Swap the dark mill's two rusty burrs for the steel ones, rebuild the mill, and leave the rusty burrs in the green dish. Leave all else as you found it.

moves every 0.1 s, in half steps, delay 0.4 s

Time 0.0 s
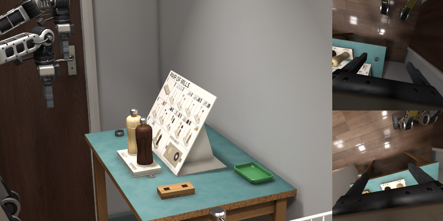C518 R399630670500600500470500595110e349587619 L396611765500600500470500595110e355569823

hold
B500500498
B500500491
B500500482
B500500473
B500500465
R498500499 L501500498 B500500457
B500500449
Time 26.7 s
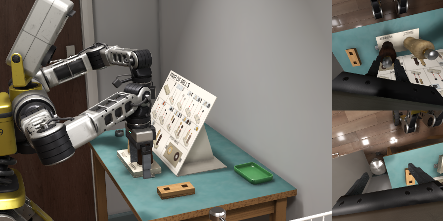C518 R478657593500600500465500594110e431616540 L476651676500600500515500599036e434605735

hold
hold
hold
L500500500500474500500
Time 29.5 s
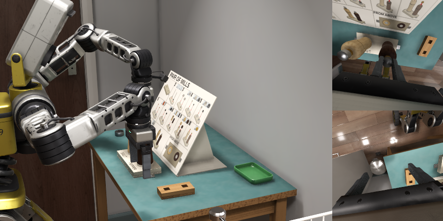C518 R478657593500600500465500594110e431615540 L476651676500600500550500413024e426585727

L500502500500392500500
L500502500500394500500
L500502500500394500500
L500502500500416500500
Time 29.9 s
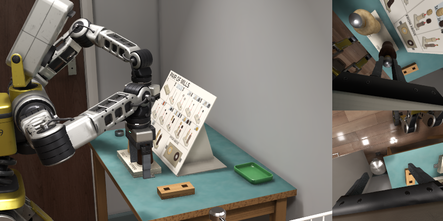C518 R478657593500600500465500594110e431616540 L476651676500600500597500477024e423579722

L500502500500458500500
hold
hold
L500502500500502500513
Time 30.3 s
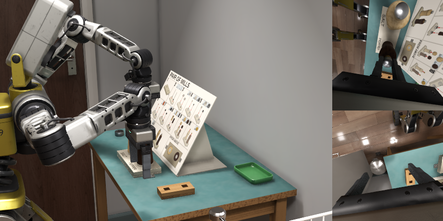C518 R478657593500600500465500594110e431616540 L476651676500600500585500552024e419575716

hold
hold
hold
L501498498500508500500
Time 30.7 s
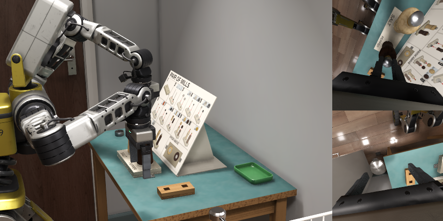C518 R478657593500600500465500594110e431616540 L476651676500600500579500562025e419575716

L500500500500546500500
L500500500500586500500
L500500500500604500500e513516525
L500500500500608500500
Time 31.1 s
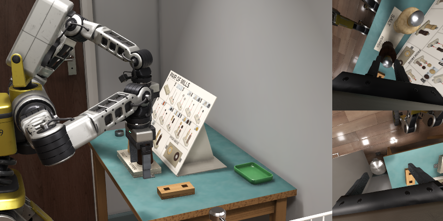C518 R478657593500600500465500594110e431616540 L476651676500600500580500560037e419575716

L500500500500608500500
L500500500500608500500
L500500500500608500500
L500500500500608500500
